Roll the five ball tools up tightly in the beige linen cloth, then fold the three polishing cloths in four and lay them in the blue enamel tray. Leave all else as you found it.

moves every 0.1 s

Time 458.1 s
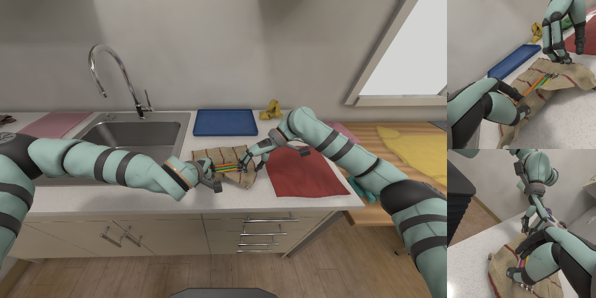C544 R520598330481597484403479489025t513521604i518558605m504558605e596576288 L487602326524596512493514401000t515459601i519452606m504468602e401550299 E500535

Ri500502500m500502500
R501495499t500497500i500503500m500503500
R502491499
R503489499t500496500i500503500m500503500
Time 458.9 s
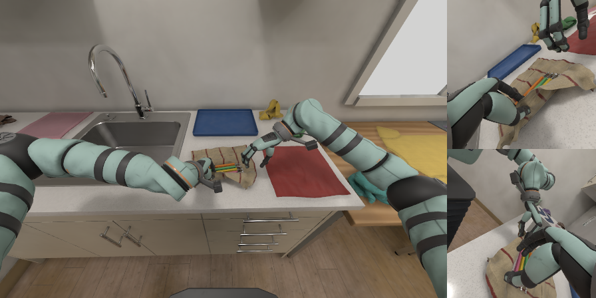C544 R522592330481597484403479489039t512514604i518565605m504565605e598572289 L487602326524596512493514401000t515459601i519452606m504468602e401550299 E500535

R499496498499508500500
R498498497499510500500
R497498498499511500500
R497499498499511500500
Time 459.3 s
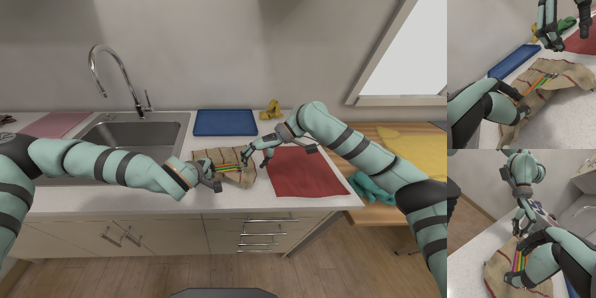C544 R521592330479597486402479506040t512513604i518566605m504566605e601572286 L487602326524596512493514401000t515459601i519452606m504468602e401550299 E500535

R498499498500510500500t500499500i500501500m500501500
R498498498500510500500
R497498498499511500500
R497498497499511500500
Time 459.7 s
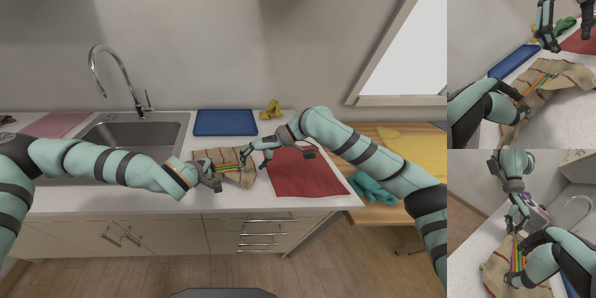C544 R520591330477597488405480522041t512512604i518566605m504567605e604572284 L487602326524596512493513401000t515459601i519452606m504468602e401550299 E500535

R498498497499510501500
R498498498500510501500
R497498498500510500500
R497498498499510500500
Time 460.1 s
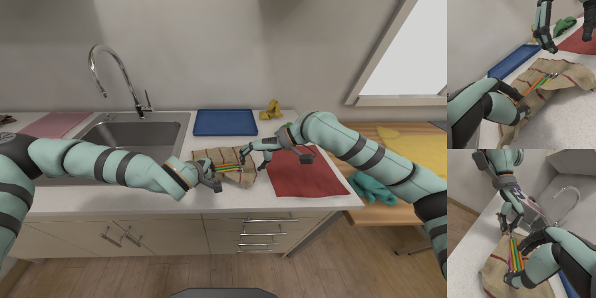C544 R519591329474596491409479537041t512512604i518566605m504567605e606572282 L487602326524596512493513401000t515459601i519452606m504468602e401550299 E500535

R497498498499511500500t500499500i500501500
R497499498499511500500
R498499497500510500500
R498498497500510500500
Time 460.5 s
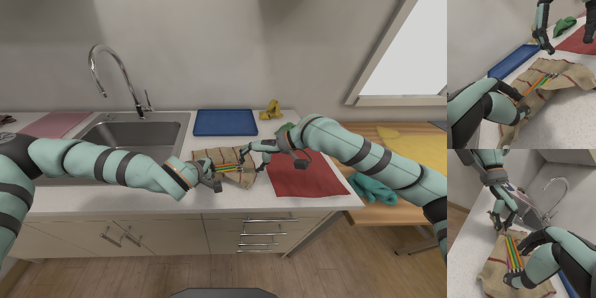C544 R518591329473596494416480550042t512512604i518567605m504567605e608570280 L487602326524596512493513401000t515459601i519452606m504468602e401550299 E500535

R497498498499511500500m500501500
R497498498499511500500
R497498498499510500500
R497498498500510500500
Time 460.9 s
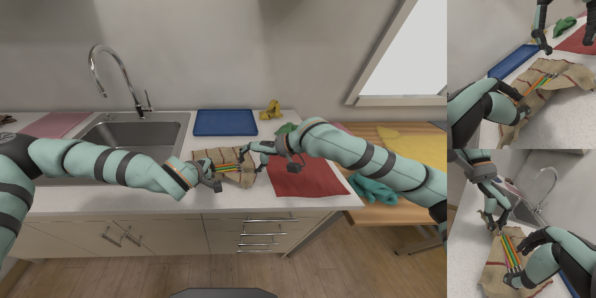C544 R517591329472596497425481564043t512512604i518567605m504567605e609569280 L487602326524596512493513401000t515459601i519452606m504468602e401550299 E500535

R497498498500510500500t501499500
R497498498499511500500e499503501
R497498497499511500500
R497498497500510500500
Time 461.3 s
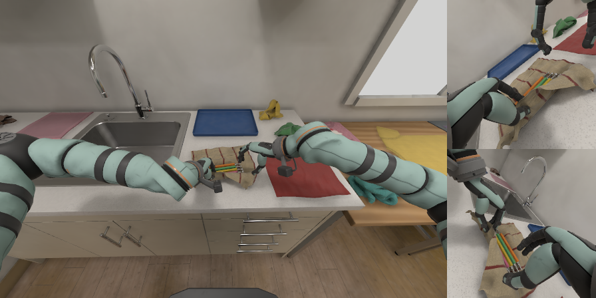C544 R516591328472596501438481576044t513511604i518567605m504568605e609569280 L487602326524596512493514401000t515459601i519452606m504468602e401550299 E500535

R497498498500510500500i500501500m500501500
R497498498499510500500
R497498498499511500500
R497498498499511500500
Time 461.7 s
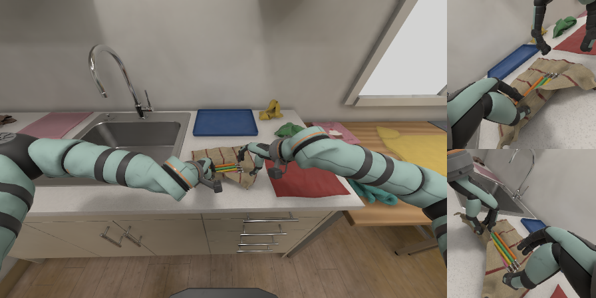C544 R514591328472596505452482586045t513511604i518568605m504568605e607569282 L487602326524596512493513401000t515459601i519452606m504468602e401550299 E500535

R498498498499510500500t500499500
R497499497500510500500
R497499497500510500500
R498498498500506500500
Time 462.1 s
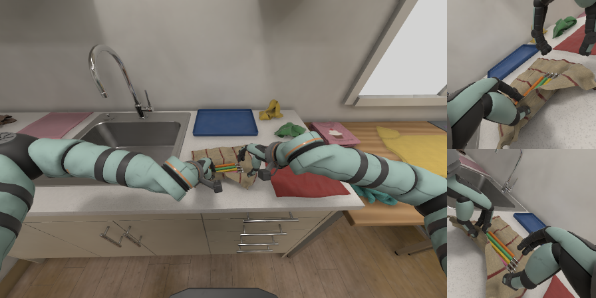C544 R514591327473596508465483592045t513510604i518568605m504568605e605568284 L487602326524596512493514401000t515459601i519452606m504468602e401551299 E500535

R499498499500502500500
L500499499
hold
hold
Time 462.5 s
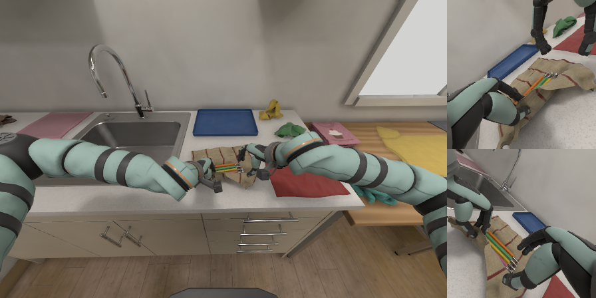C544 R513591327473596508466483592045t513510604i518568605m504568605e604568284 L487603326524596512493513401000t515459601i519452606m504468602e401551299 E500535

R498502497501500500500
R495506495503500500500
R494508494503500500500
R495508494503500500500
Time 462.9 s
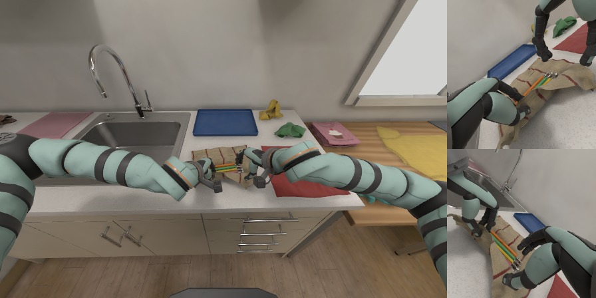C544 R512594326473596511466479592045t513510604i518568605m504568605e603571284 L487603326524596512493513401000t515459601i519452606m504468602e401551299 E500535

R495508494504500501500
R494508495504500501500
R495508495503500500500
R495507494503500500500
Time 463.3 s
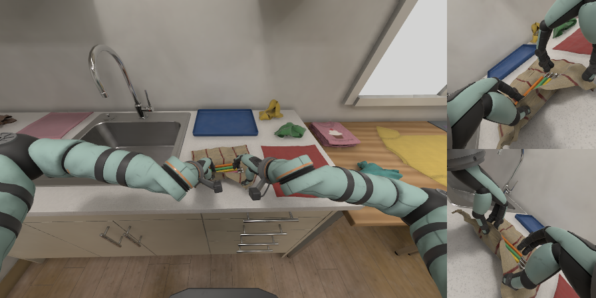C544 R509598324472595517466474590045t513510604i518568605m504568605e602577284 L487603326524596512493513401000t515459601i519452606m504468602e401551299 E500535

R496508496
R498509499t500501500
R499509500i500499500m500499500
R500509499t500502500m500498500
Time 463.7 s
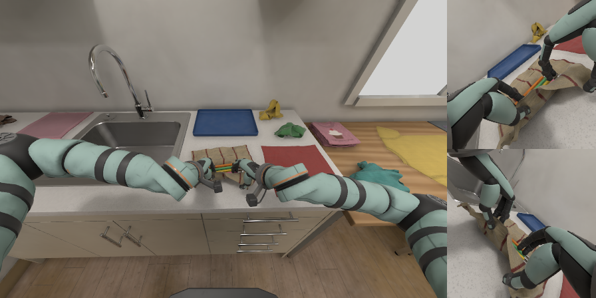C544 R509602324472594518466473590045t513511604i518568605m504568605e601581283 L487603326524596512493514401000t515459601i519452606m504468602e401551299 E500535

R499509499t500505500i500497500m500499500
R499509500t500502500i500498500m500498500
R499505502t500504500i500498500
R499500504t500508499i500495500m500496500
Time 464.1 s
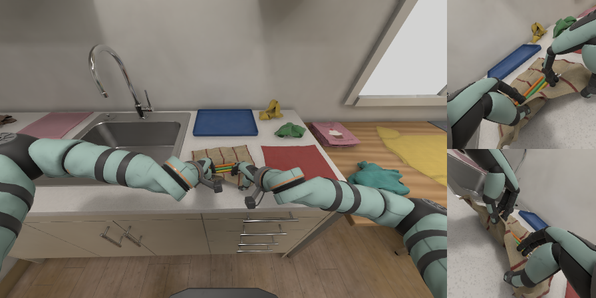C544 R508606325472594517466473590039t513514604i518566605m504566605e601583281 L487603326524596512493514401000t515459601i519452606m504468602e401551299 E500535

R499499505t500501500i500499500m499500500
R499499505t500505500i500496500m500498500
R499499505t500508498i500494499m500496499
R498499505t500509498i500493499
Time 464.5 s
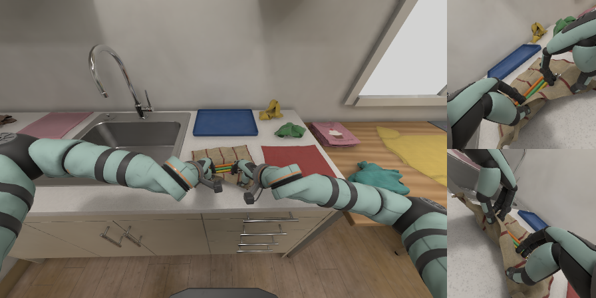C544 R508606328472594517466473590025t513522603i518559605m503562605e600583282 L487603326524596512493514401000t515459601i519452606m504468602e401551299 E500535

R498497504t500509498i500493499m500495499
R499495503t500504500i500497500m500497500
R500494503t500501500
R500493503t500498501
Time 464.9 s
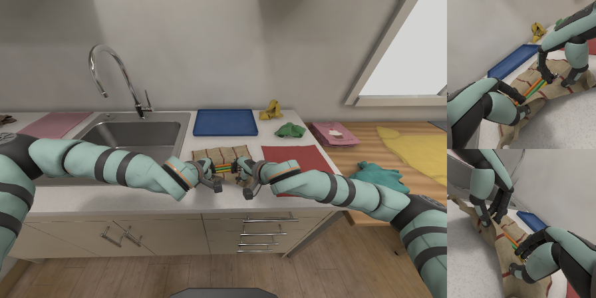C544 R508605330472594517466473590017t513527603i518555604m503559604e600582283 L487603326524596512493514401000t515459601i519452606m504468602e401551299 E500535

R500494502t500497501i500502500
R499495502t500494502i500503501m500501501
R499495503t500493501i500504501
R499496503
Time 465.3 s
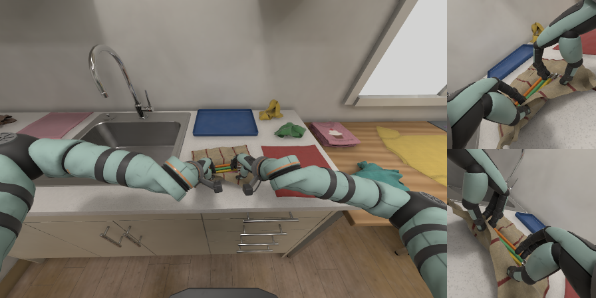C544 R507603332472594517466473590025t513521604i518558605m503560605e599581284 L487603326524596512493514401000t515459601i519452606m504468602e401551299 E500535

R500497501
hold
hold
hold
R499495497t500496500i500504500m500504500
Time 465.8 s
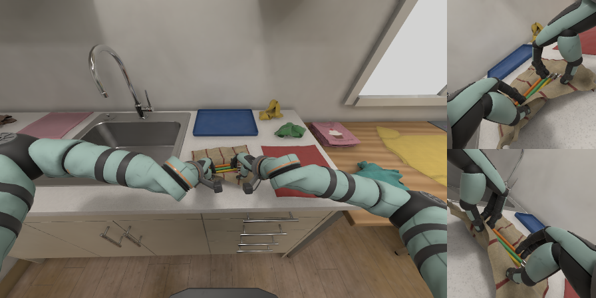C544 R508603332472594517466473590027t513519604i518559605m503560605e599580284 L487603326524596512493514401000t515459601i519452606m504468602e401551299 E500535

R499492496t500497500i500503500m500503500
R500491495t500493500i500507500m500507500
R500491495t500497500i500503500m500502500
R499491495t500493500i500507500m500506500
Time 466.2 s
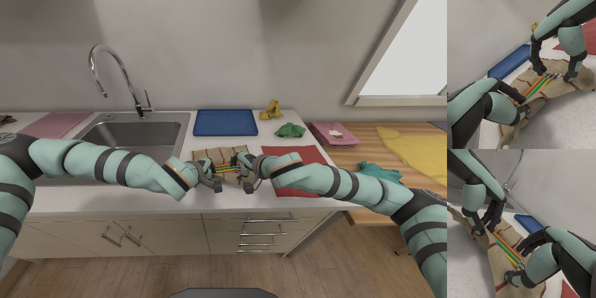C544 R507600330472594518466473590038t513514604i518565605m503565605e599579285 L487603326524596512493514401000t515459601i519452606m504468602e401551299 E500535

R499492495t500498500i500502500m500502500
R499496495t500493500i500506500m500507500
R499499495t500498500i500501500m500502500
R499501495t500493500i500506500m500506500
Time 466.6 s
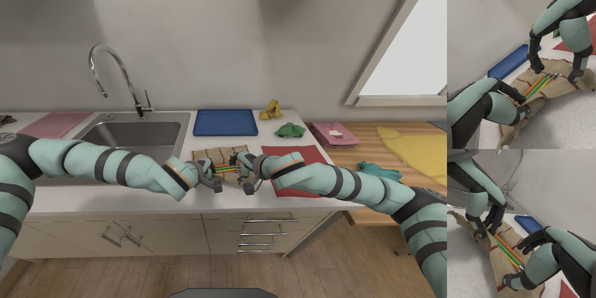C544 R507598329472594518466473590049t513509604i518570605m503571605e599578285 L487603326524596512493513401000t515459601i519452606m504468602e401551299 E500535

R499501494t500498500i500502500m500501500
R499501494t500493500i500507500m500506500
R498502494t500498500i500502500m500502500
R498502494t500493500i500506500m500507500
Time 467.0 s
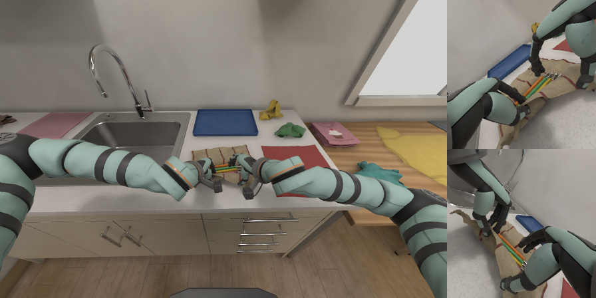C544 R506600327472594518466473590059t513504604i518575606m503575605e599580285 L487603326524596512493514401000t515459601i519452606m504468602e401551299 E500535

R499501495t500493500i500506500m500507500
R500500496
R500499498
hold
hold
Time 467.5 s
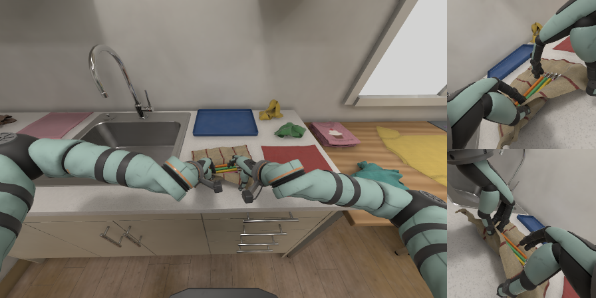C544 R506600325472594517466473590072t512497604i518581606m503582605e599580285 L487603326524596512493514401000t515459601i519452606m504468602e401551299 E500535

R499502499
R498506500
R498508500
R498508500
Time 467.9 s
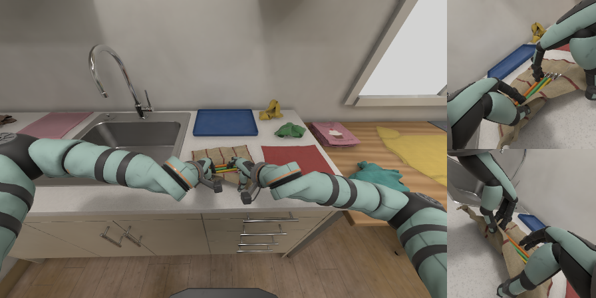C544 R506602326472594517466473590072t512497604i518581606m503582605e598582284 L487603326524596512493514401000t515459601i519452606m504468602e401551299 E500535

R498507500
R498506500
R499507500
R499507500t500502500
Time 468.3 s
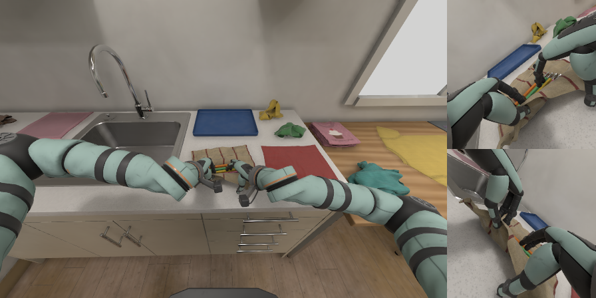C544 R505607326472594517466473590072t512497604i518581606m503582605e598585283 L487603326524596512493514401000t515459601i519452606m504468602e401551299 E500535

R498504503i500499500m500499500
R498500507t500502500m500498500
R499498509t500505501i499498500
R499498508t500501500i500499500m500498500
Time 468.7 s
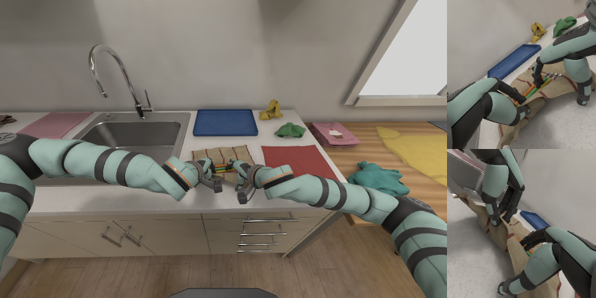C544 R505608329472594517466473590068t513499604i518580606m503580605e597585284 L487603326524596512493514401000t515459601i519452606m504468602e401551299 E500535

R499499508t500504500i500499500m500499500
R499499507t500508501i500496501m500498500
R500497504t500502500i500497500m500496500
R502495500t500507500i500496500m500497500
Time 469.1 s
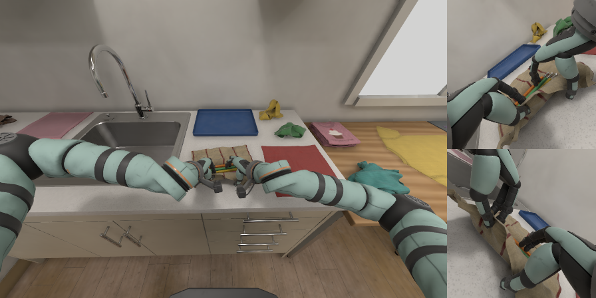C544 R504608333472594517466474590059t513505605i518577606m503578605e596585285 L487603326524596512493513401000t515459601i519452606m504468602e401551299 E500535

R503494498t500498499i500502499
R503495498t500502500i500498500m500495500
R503495498t500501500i500497500
R503495498t500504500i500496500m500495500
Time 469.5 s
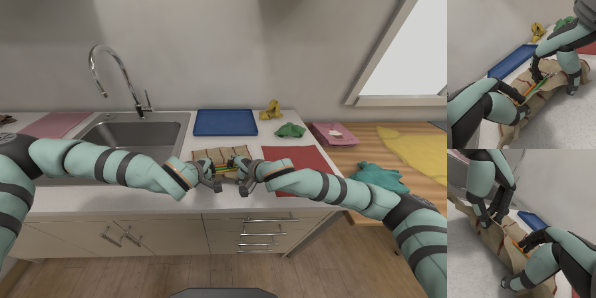C544 R506606332472594517466473590054t513507605i518574606m503573605e597583284 L487603326524596512493514401000t515459601i519452606m504468602e401551299 E500535

R502495499i500497500m500495500
R502495500t500503500i500496500m500495500
R501495500t500504500m500495500
R501495499t500504500i500496500m500495500
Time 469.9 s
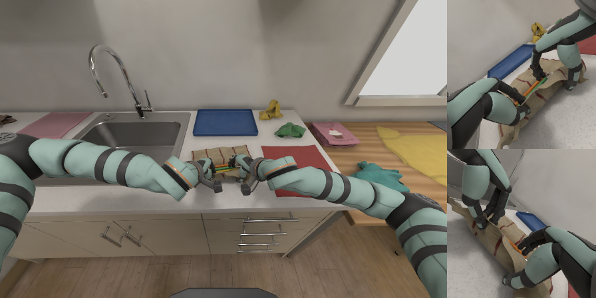C544 R507605332472594518466473590047t513510605i518571606m503568605e598582284 L487603326524596512493513401000t515459601i519452606m504468602e401551299 E500535

R502495499t500504500i500496500m500495500
R502496500t500504500i500495500m500497500
R501497499i500495500
R500498499t500506499i500495499m500497499
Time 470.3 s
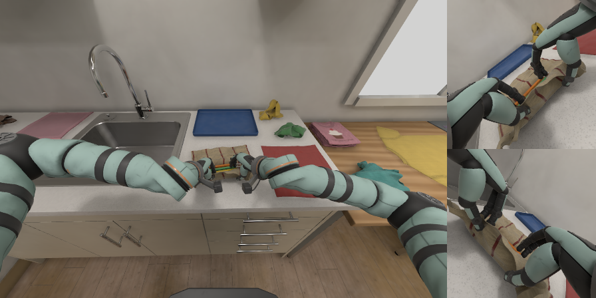C544 R507604333472594517466473590036t513515605i518565606m503563605e599581284 L487603326524596512493514401000t515459601i519452606m504468602e401551299 E500535

Rt501511498i500493499m500494499
Rt500499500i500499500m500501500
Ri500502500
Rt499495501
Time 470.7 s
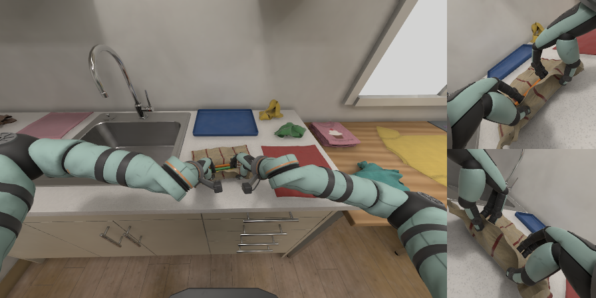C544 R507604333472594517466473590031t513518604i518561605m503562605e599581284 L487603326524596512493513401000t515459601i519452606m504468602e401551299 E500535

Rm500501500
hold
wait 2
R500497499t500501500m500499500
R500495499t500504499i500499500
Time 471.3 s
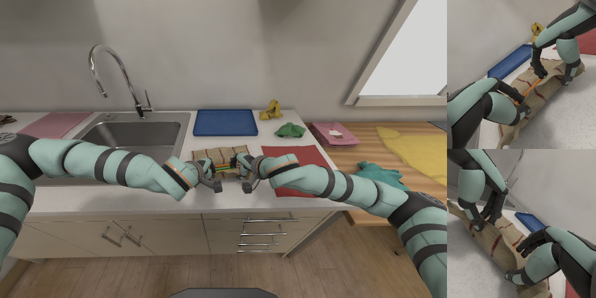C544 R507603333472594517466473590034t513516605i518563605m503563605e599581284 L487603326524596512493513401000t515459601i519452606m504468602e401551299 E500535

R500495499t501511498i500495499m500497499
R500495499t500504500i500496500m500496500e501495502
R500496498i500497501e502496501
R500498497t500500501i500497501m500496501e501499500
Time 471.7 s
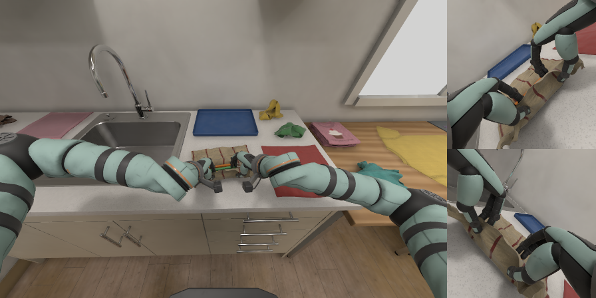C544 R507602332472594518466473590024t513522604i518559605m503558605e599579285 L487603326524596512493514401000t515459601i519452606m504468602e401551299 E500535

R501499496i500496500m500496500
R501500496t500506499i500496499m500498499
R501499497t500501500i500498500m500498500
R501499497t500502499i500498500m500499500
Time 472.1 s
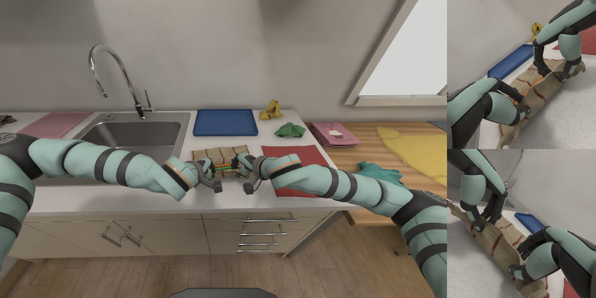C544 R508602331472594517466473590017t513525604i518555605m503555605e600580284 L487603326524596512493514401000t515459601i519452606m504468602e401551299 E500535

R501499496t501512497i500492498m500496499
Rt502523491i499484494m500492497
R500499497t503527487i499482492m500490496
R501499496t502519490m500492497
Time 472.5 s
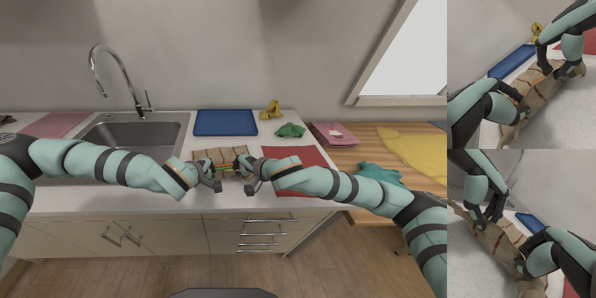C544 R508602330472594517466473590000t513538600i517547603m503548602e600580284 L487603326524596512493514401000t515459601i519452606m504468602e401551299 E500535

R501499496i500487494
R501499497t503517491i500486494m500496499
Ri500485494
Rt503518491i500484493m501496499
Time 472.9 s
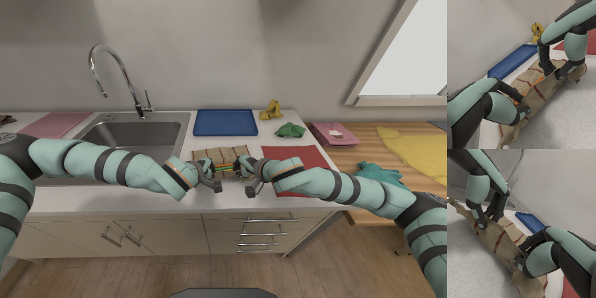C544 R509603330472594517466473590000t514539600i519547603m503544602e601580283 L487603326524596512493514401000t515459601i519452606m504468602e401551299 E500535

Rm501496499
Rt503519490i498483493m501495499
hold
Ri501482492m500494498
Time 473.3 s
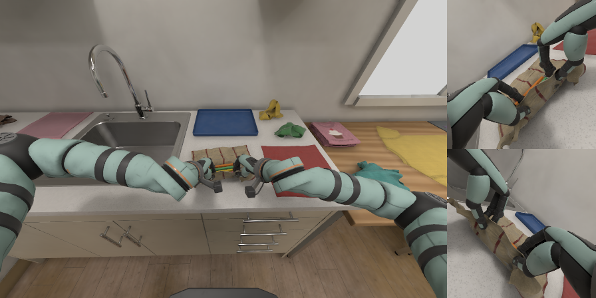C544 R509603330472594517466473590000t515539601i519546604m504543603e601580283 L487603326524596512493513401000t515459601i519452606m504468602e401551299 E500535

Rt502521488i498482491m500494497
Rt502521488
hold
R499498500499500500500 L499498500499500500500
R499497502495500499500 L499496503497500500500
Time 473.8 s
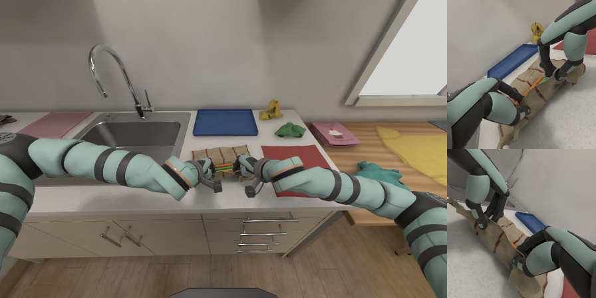C544 R508603330472595517466474590000t515539601i519546604m504543603e600580284 L487602326524596511493513401000t515459601i519452606m504468602e401550299 E500535

R499495504492500499500 L499495505496500499500
R499494505491500499500 L499495505496500499500
R499494505492500499500t502521488m500494497 L498495505496500499500
R500494504493500499500 L499495504497500499500
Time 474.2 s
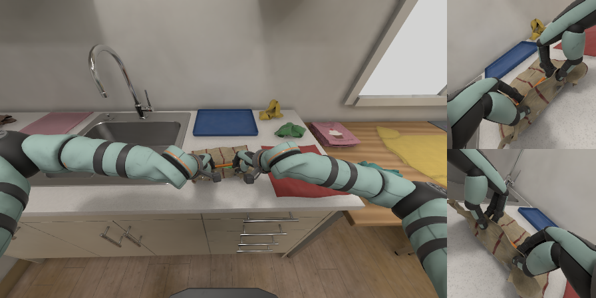C544 R508601332473596505466486593000t515539601i519546604m504543603e599575287 L486601328525597505493506400000t515459601i519452606m504468602e400548298 E500535

R500495503494500499500 L500495503497500500500
R499495503495500499500 L499495503497500500500e501493500
R499495503494500499500 L499495503497500499500
R499495503494500499500t502522488i497481491 L499495503497500499500
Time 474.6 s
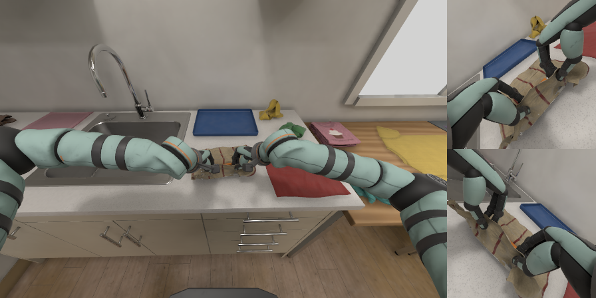C544 R508599333475597495466496594000t515540601i519546604m504542603e597571290 L486599330526597500493502400000t515459601i519452606m504468602e400546298 E500535

R499496503496500499500 L500495502
R500497501498500499500
Rt502523487i497480490m500493497
hold
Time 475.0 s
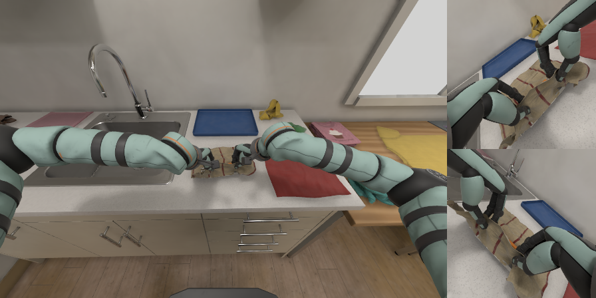C544 R508599334476597491466500594000t515540602i519546605m504542603e596569291 L486599331526597498493500400000t515459601i519452606m504468602e400545298 E500535

hold
Rm500493496
R499498500499500500500 L499499500499500500500
R499498501498500500500 L499498501498500500500
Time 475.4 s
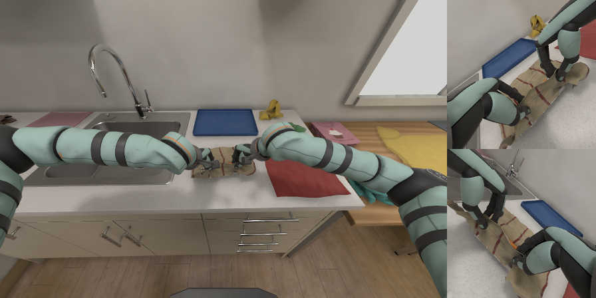C544 R508599334476597490466501594000t515539602i519546605m505542604e596569291 L486599331526597498493500400000t515459601i519452606m504468602e400545298 E500535

R499497501498500500500 L499497501497500500500
R499497502497500500500 L500497502497500499500
R500498502497500499500 L500498502497500499500
R500498502497500499500 L499498502497500500500
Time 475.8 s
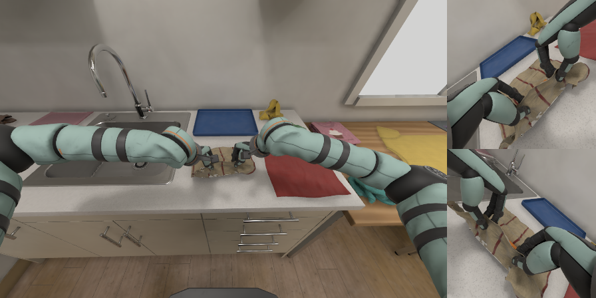C544 R508598335476596487466504594000t515539602i519546605m505542604e595568292 L486598332527596494493496400000t515459601i519452606m504468602e400545298 E500535

R499497501497500500500 L499498502497500500500
R499497502497500500500 L499498502497500499500
R500498502497500499500 L499497502497500499500
R500498502497500499500 L499497501497500500500
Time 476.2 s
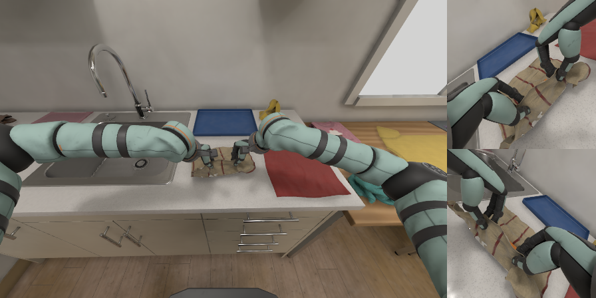C544 R508598336477596481466510593000t515539602i519546605m505542604e593566293 L486598333527595489493490401000t515459601i519452606m504468602e400544297 E500535

R500498501498500500500t502524486 L500498501498500500500
hold
R500498499
hold
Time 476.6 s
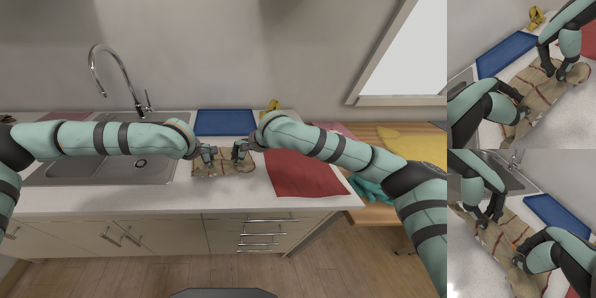C544 R508598337477595480466512593000t515539602i519546605m505542604e593566293 L486598334527595487493488401000t515459601i519452606m504468602e400544298 E500535

hold
R500498500 L500497499499500500500
R500497500499500499500 L500496500
R500496500 L500496500499500500500
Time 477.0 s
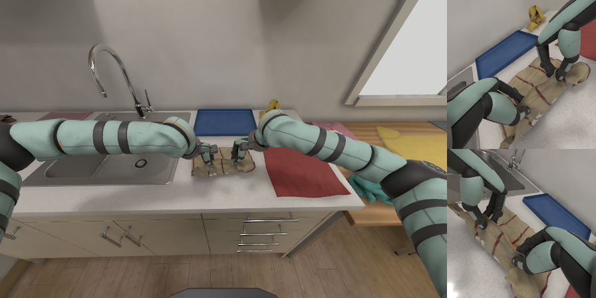C544 R508597337478595479466512593000t515539602i519546605m505542604e593565294 L486597334527595486493487401000t515459601i519452606m504468602e400544298 E500535

R499496500499500500500 L500496500
R499496499499500500500 L500496500499500499500
R500496499499500500500 L499496500
R500497500499500500500 L499497499499500500500
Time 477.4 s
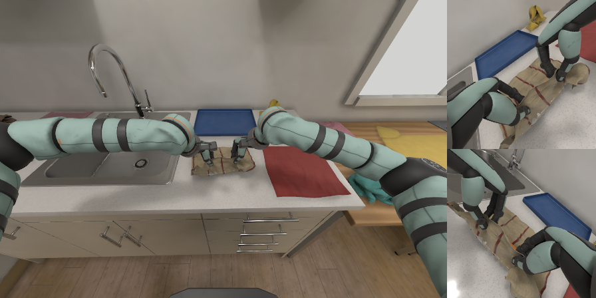C544 R508596338478595477466514593000t515539602i519546605m505542604e592564294 L486596335528595484493486401000t515459601i519452606m504468602e400543297 E500535

R500497500499500500500 L500497499
R500497499
hold
L500498499
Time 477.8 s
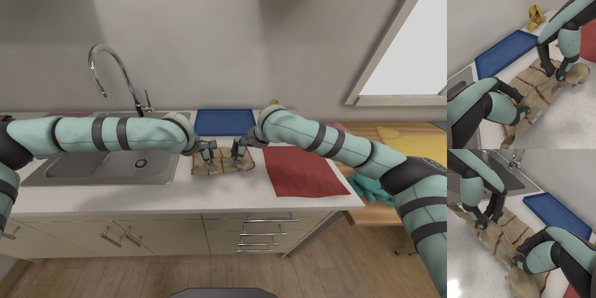C544 R508596338478595477466515593000t515539602i519546605m505542604e592564294 L486596335528595484493485401000t515459601i519452606m504468602e400543297 E500535

hold
L500498499499500500500
R500498500499500500500 L500498500
R499497502498500500500 L500497501498500500500
